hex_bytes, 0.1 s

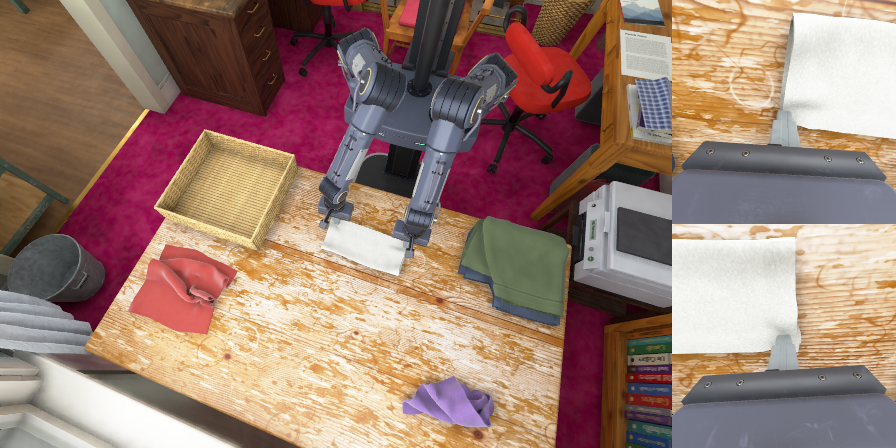R -39 1059 492, 0 100 0, -95 0 32, 0. L 198 1059 399, 0 100 0, -94 0 33, 0. Base. Camera 1837, -4 91 41, 100 4 0

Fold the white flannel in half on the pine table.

8068157FA800800800FFF8077E77FC800800800FFF800800800
